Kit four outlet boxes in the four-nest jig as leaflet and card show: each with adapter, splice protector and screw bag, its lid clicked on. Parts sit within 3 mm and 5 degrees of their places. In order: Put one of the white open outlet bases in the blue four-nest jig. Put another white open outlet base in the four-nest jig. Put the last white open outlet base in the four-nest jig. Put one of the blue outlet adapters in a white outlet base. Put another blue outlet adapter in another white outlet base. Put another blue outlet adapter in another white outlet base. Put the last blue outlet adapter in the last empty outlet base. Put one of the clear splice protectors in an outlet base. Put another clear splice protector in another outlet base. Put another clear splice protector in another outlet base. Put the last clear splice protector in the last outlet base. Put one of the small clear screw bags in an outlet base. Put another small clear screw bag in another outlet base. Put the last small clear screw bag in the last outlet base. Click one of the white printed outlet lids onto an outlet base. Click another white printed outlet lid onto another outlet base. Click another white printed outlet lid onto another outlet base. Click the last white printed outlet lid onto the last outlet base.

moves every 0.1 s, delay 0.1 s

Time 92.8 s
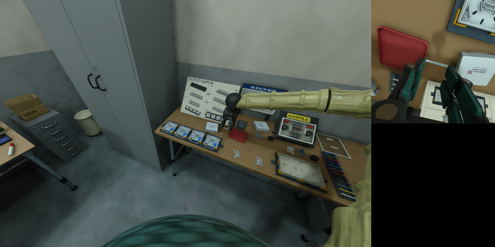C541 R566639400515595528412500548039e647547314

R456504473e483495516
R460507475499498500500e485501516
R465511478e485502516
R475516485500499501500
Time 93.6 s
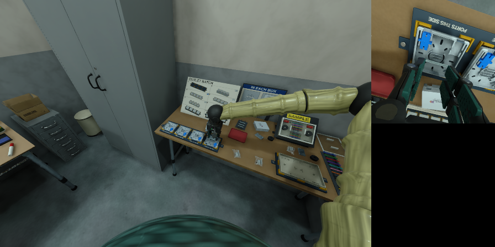C541 R545647387514595527411500545039e638548324

hold
R500504499
R501509499500499500500
R501509499
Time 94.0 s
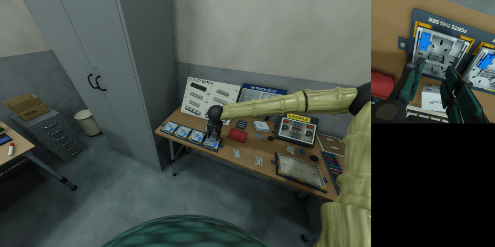C541 R545649387513595527411500545039e638548324

R501507500
R500504500
hold
hold
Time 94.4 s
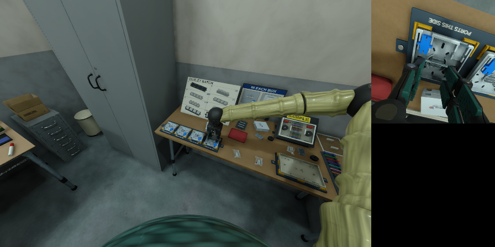C541 R546651387513595528410500545039e638549324

R499499499500500500510
R499500499500500500507
R500500500
hold
hold
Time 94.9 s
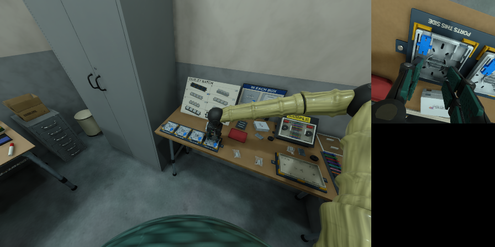C541 R546651387513595528410500545046e638549324

hold
R502488501
R507476502500500499503
R522473507500501499500
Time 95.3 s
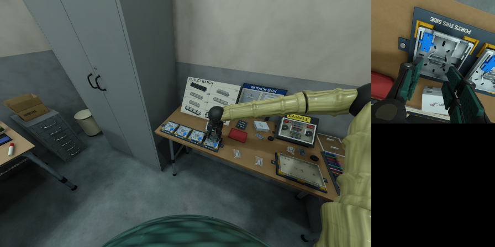C541 R547646387514595528410500544048e639547322

R538478513500502500500e525499475
R550488517500502500500e529506472
R553495518500502500500e527508473
R552498520500502500500e523508476
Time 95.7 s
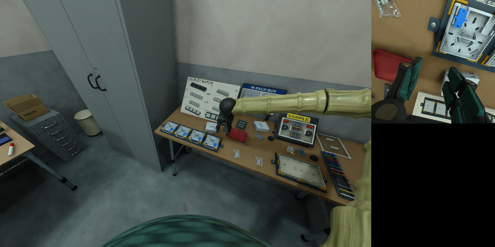C541 R566640394514595527412500547049e650548311

R550499523500503500500e518508481
R548499528e512507487
R546500532500502499500e507506493
R543500536501503499500e502505499
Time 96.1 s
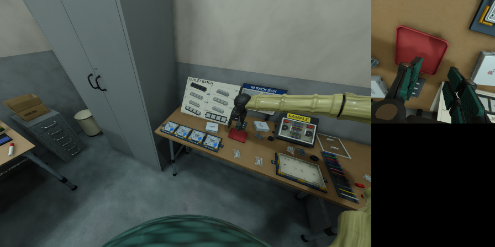C541 R587640405515595526413500550049e656551305

R539499539501503499500e498504504
R537500541
R534502542500502499500
R529506540501502499500
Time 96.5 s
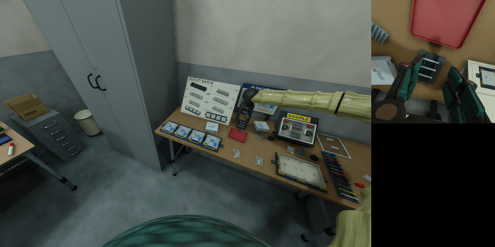C541 R604640422516595525415500553049e654553308

R525511536501502500500
R518516525
R510518514
R503512506
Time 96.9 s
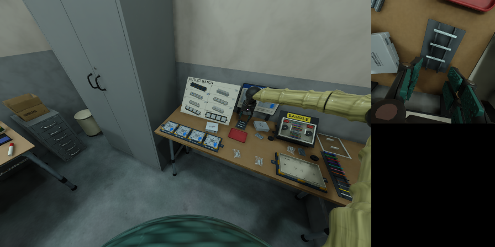C541 R613647433516595525416500554049e650556314

hold
hold
hold
R500504500
